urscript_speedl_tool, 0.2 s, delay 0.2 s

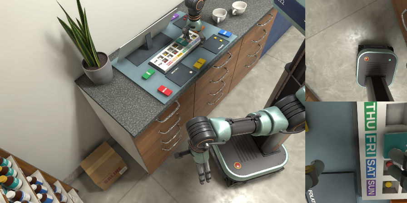R 128 839 967, 2 100 -2, -70 3 72, 82, tips 0 -50 146, 12 49 147, -12 49 147. L 64 794 268, 0 100 0, -25 0 97, 126, tips 0 75 145, 12 -74 147, -12 -74 147. Base. Camera 918, -11 82 56, 99 13 0

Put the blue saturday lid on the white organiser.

speedl(in_tool([-0.094, -0.210, -0.001, -0.04, 0.03, 0.10]), a=5) # right
rq_move(88) # right
set_thumb([0.000, 0.000, 0.000]) # right
set_index([0.000, 0.000, 0.000]) # right
set_middle([0.000, 0.000, 0.000]) # right
speedl(in_tool([-0.002, 0.000, -0.001, 0.00, 0.00, 0.00]), a=5) # left
rq_move(0) # left
set_thumb([0.000, 0.000, 0.000]) # left
set_index([0.000, 0.000, 0.000]) # left
set_middle([0.000, 0.000, 0.000]) # left
set_base([0.000, 0.000, 0.00])
